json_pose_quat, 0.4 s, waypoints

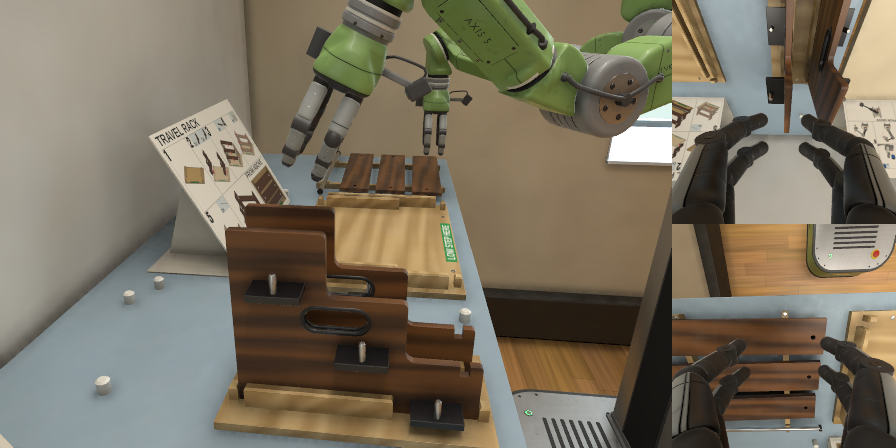R 424 -398 132, 0 0 -100, 0 100 0, 82, tips 18 -49 147, 18 49 147, -18 49 147, -18 -49 147. L 618 401 304, 42 0 -91, 1 100 0, 36, tips 18 26 147, 18 -26 147, -18 -26 147, -18 26 147. Base. Camera 515 979 458, 11 -92 -38, -99 -12 0
{"right": {"position": [0.424, -0.398, 0.132], "rotation": [0.001, 0.002, 1.000, 0.001], "gripper": 0.082, "thumb": [0.018, -0.049, 0.147], "index": [0.018, 0.049, 0.147], "middle": [-0.018, 0.049, 0.147], "ring": [-0.018, -0.049, 0.147]}, "left": {"position": [0.618, 0.401, 0.304], "rotation": [0.215, 0.005, 0.977, 0.001], "gripper": 0.036, "thumb": [0.018, 0.026, 0.147], "index": [0.018, -0.026, 0.147], "middle": [-0.018, -0.026, 0.147], "ring": [-0.018, 0.026, 0.147]}, "base": [0.000, 0.000, 0.000]}

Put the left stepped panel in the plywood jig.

{"right": {"position": [0.423, -0.396, 0.132], "rotation": [-0.004, 0.002, 1.000, 0.002], "gripper": 0.081, "thumb": [0.018, -0.049, 0.148]}, "left": {"position": [0.618, 0.405, 0.270], "rotation": [0.216, 0.005, 0.976, 0.000]}}
